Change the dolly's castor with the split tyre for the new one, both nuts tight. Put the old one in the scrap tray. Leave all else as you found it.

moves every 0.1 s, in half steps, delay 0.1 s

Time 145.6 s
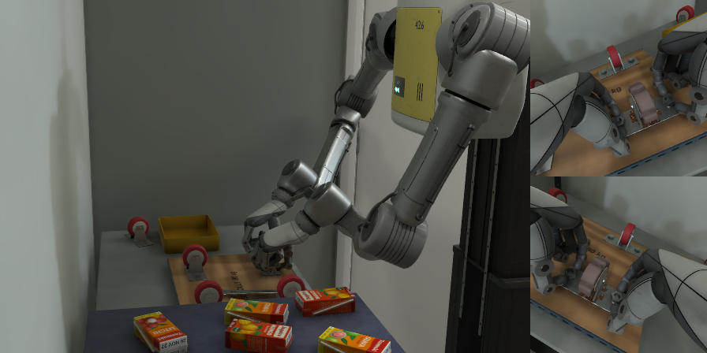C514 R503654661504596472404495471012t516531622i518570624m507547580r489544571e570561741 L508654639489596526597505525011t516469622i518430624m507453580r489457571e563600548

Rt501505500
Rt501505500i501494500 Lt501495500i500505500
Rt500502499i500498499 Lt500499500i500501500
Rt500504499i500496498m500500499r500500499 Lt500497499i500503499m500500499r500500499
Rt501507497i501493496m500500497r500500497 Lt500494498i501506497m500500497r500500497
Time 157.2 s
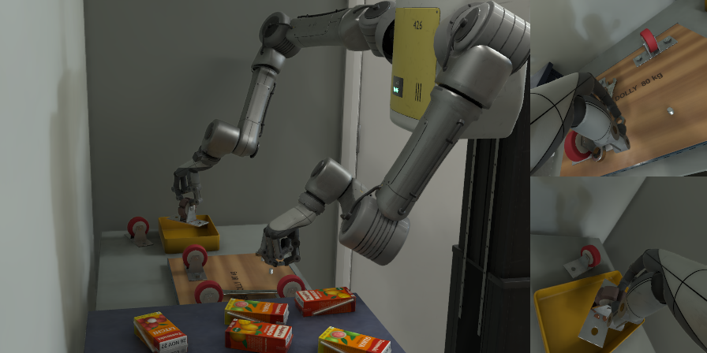C514 R449634708500600500421500562006t517535622i519566623m507549568r489547560e514517731 L514644620500600500593500536004t517464622i519435624m507451568r489454560e554596542

Lt500492498
Lt500492497
R504494498500502500500 Lt500492497
R508490499500504500500 Lt500493497
R516490503500510500500 Lt500493498
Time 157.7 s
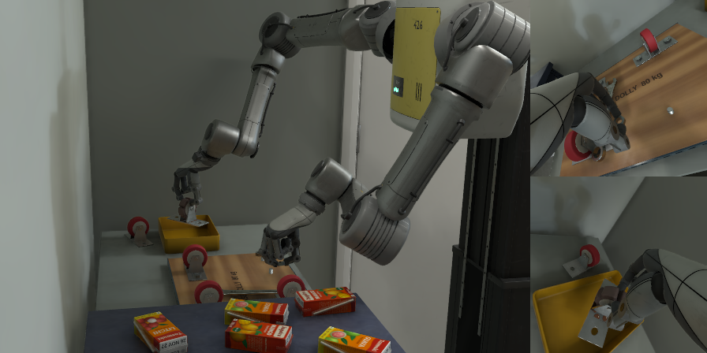C514 R450633708500600500422500563006t517535622i519566623m507549568r489547560e514517731 L514644620500600500593500536004t517463622i518435624m507451568r489454560e554596542

R526494509500520500500 Lt500493498
R531500510502522501500 Lt500493498
R525504508502518501500 Lt500493498
R515504504500510500500 Lt500493498
Lt500493498
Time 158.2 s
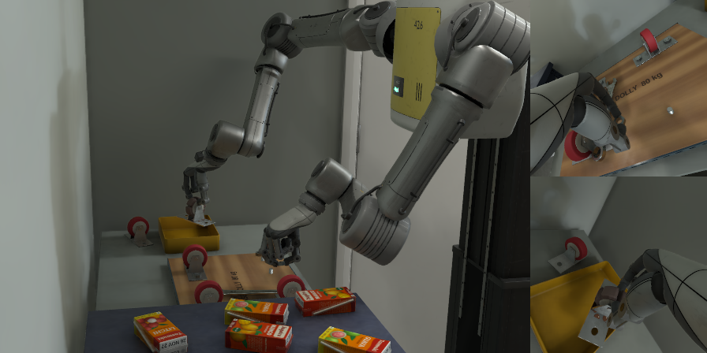C514 R455634710499600500433500574006t517535622i519566623m507549568r489547560e516518732 L514644620500600500593500536004t517464622i518435624m507451568r489454560e554596542

Lt500493498
Lt500493498
Lt500493498
R504500498 Lt500493498
R504508498 Lt500493498
R503520500500502500500 Lt500493497
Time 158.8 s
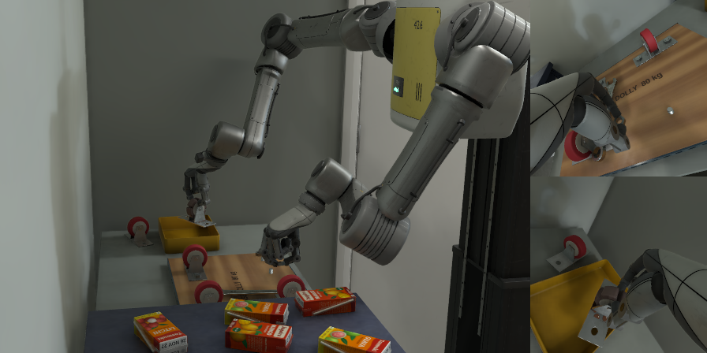C514 R456635710500600500433500574006t517535622i519566623m507549568r489547560e515518732 L514644620500600500593500536004t517464622i518435624m507451568r489454560e554596542

R501534498e484524484 Lt500492497
R503540497 Lt500493498
R504538498 Lt500493498
R506532499 Lt500493498
R503522500 Lt500493498
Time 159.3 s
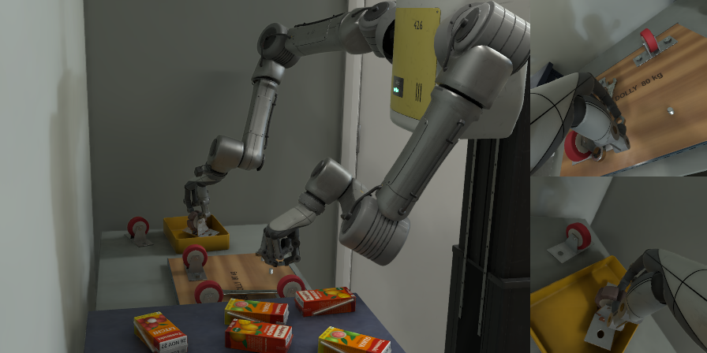C514 R456645710500600500434500575006t517535621i519566623m507549568r489547560e513524729 L514644620500600500593500536004t517463622i518435624m507451568r489454560e554596542

R501512498 Lt500493498
R501504498 Lt500493498
R503500497 Lt500493498
Lt500493498
Lt500493498
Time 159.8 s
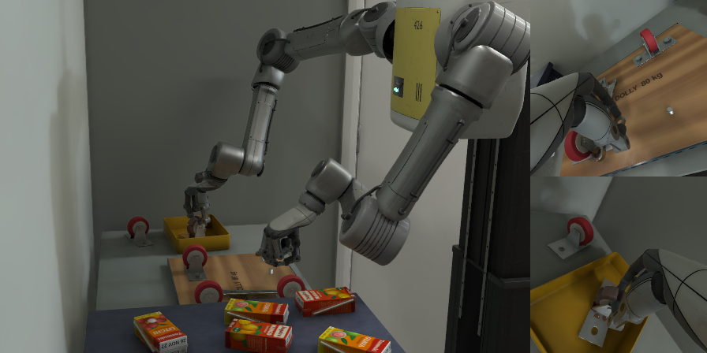C514 R456648710500600500433500575006t517535621i519566623m507549568r489547560e513528728 L514644620500600500593500536004t517464622i518435624m507451568r489454560e554596542

Lt500493498
Lt500493498
R501498498t501506499i500494498 Lt500492497
Rt500499500i500499500 Lt500492497
Ri500501500 Lt500493498
R503500500 Lt500493498
Rt500500499i500501500 Lt500493498
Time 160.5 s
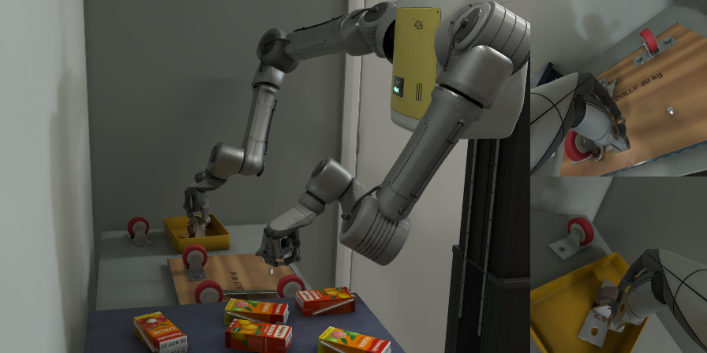C514 R456648710500600500433500575008t517533622i519567623m507549568r489547560e513528728 L514644620500600500593500536004t517464622i518435624m507451568r489454560e554596542

Rt500499500i500501500 Lt500493498
Rt499495500i499506500m500500501 Lt500493498
Rt499493501i499508500m500499506r500498505 Lt500493498
Ri499506500 Lt500493498
Rt499497500m500500506r500499506 Lt500493498
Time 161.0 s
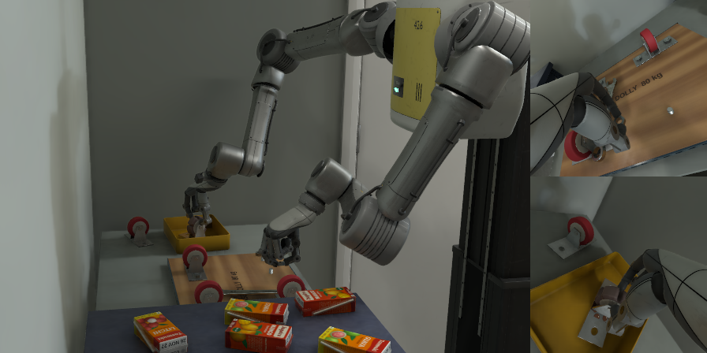C514 R456648710500600500433500575017t516528622i518574623m507548571r489546563e513528728 L514644620500600500593500536004t517464622i518435624m507451568r489454560e554596542

R501492498m500500506r500499506 Lt500493498
R501486498m500499506r500499505 Lt500492497
R500478497r500499504 Lt500492497
R494470498r500499502 Lt500493498
R477468499500504500500m500500501 Lt500493498
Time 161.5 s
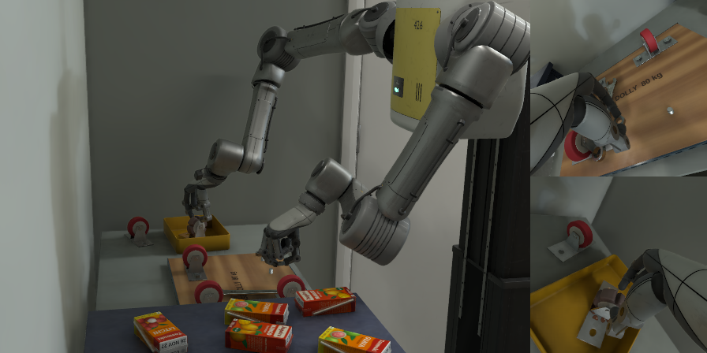C514 R455644710500600500433500575018t516526622i518575623m507547579r489544571e513525729 L514644620500600500593500536004t517463622i518435624m507451568r489454560e554596542

R454474499500506500500e478492482 Lt500493498
R431482495500510500500t499496500i499504500e463498467 Lt500493498
R410486493500512500500e454508455 Lt500493498
R399488494500512500500e449518445 Lt500493498
R397488496502514501500e450520438 Lt500493498
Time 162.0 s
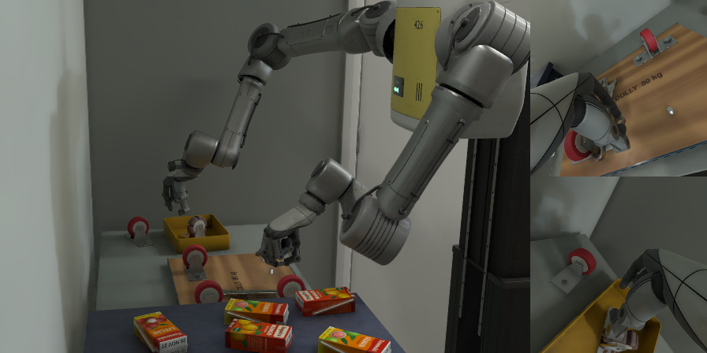C514 R434640710500600499441501580024t515523622i517579623m507547580r489543571e504525720 L513644620500600500593500536004t517464622i518435624m507451568r489454560e554596542

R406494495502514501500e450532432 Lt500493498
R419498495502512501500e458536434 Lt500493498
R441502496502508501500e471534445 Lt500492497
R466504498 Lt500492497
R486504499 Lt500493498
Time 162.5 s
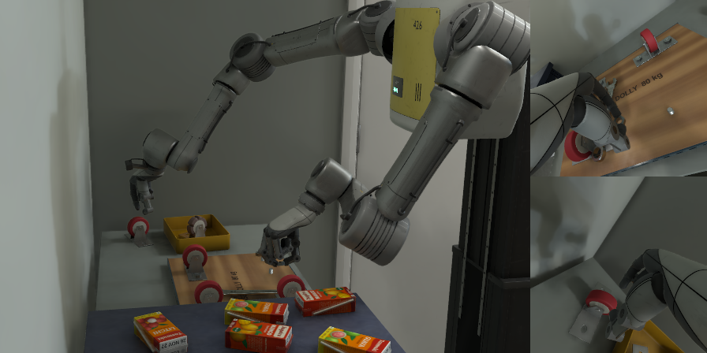C514 R415641709501600499448501586024t515522622i517579623m507547580r489543571e495532706 L513644620500600500593500536004t517463622i518435624m507451568r489454560e554596542

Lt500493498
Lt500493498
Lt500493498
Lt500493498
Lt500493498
